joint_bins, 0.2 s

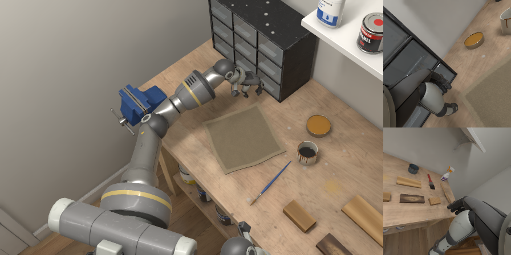R joints 132 22 -76 110 -99 103 -95, 535 19 338, 0 0 -100, 100 0 0, 81, tips 13 -10 103, 18 89 104, 3 90 105, -11 90 102, -24 88 86. L joints -4 68 49 70 69 -68 -11, 439 744 76, 0 0 -100, -90 -44 0, 31, tips 13 -18 105, 20 -61 105, 5 -61 105, -9 -34 56, -18 -33 50. Torso joints 201. Camera 475 -273 1444, -15 53 -84, 99 11 -11

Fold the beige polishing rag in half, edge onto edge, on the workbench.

128 128 128 128 128 128 128 255 128 128 128 128 128 128 128 128 128 128 128 128 128 128 128 131 131 122 121 131 130 126 98 128 128 128 128 128 128 128 128 128 128 128 128 128 128 128 128
